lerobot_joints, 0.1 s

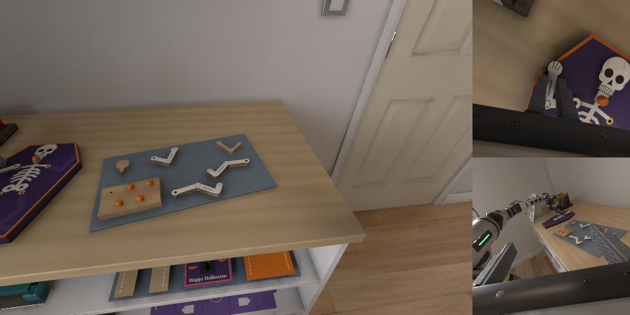R joints 35 48 8 102 -45 88 -35, 385 -233 313, 3 100 -7, 99 -4 -11, 110. L joints 54 84 -56 62 -98 65 15, 416 693 38, 30 22 -93, 60 -80 0, 14. Torso joints 378. Camera 124 18 402, 76 17 -63, 21 -98 0
{"right_j1.pos": 34.6, "right_j2.pos": 48.2, "right_j3.pos": 7.8, "right_j4.pos": 102.4, "right_j5.pos": -45.4, "right_j6.pos": 87.7, "right_j7.pos": -34.7, "right_grip.pos": 100, "left_j1.pos": 53.9, "left_j2.pos": 83.8, "left_j3.pos": -56.5, "left_j4.pos": 61.8, "left_j5.pos": -97.5, "left_j6.pos": 64.8, "left_j7.pos": 15.0, "left_grip.pos": 13, "t1.pos": 377.7}

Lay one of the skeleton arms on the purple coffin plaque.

{"right_j1.pos": 34.6, "right_j2.pos": 48.2, "right_j3.pos": 7.8, "right_j4.pos": 102.4, "right_j5.pos": -45.4, "right_j6.pos": 87.7, "right_j7.pos": -34.7, "right_grip.pos": 100, "left_j1.pos": 53.5, "left_j2.pos": 83.6, "left_j3.pos": -56.6, "left_j4.pos": 61.6, "left_j5.pos": -97.3, "left_j6.pos": 64.2, "left_j7.pos": 15.0, "left_grip.pos": 0, "t1.pos": 377.7}
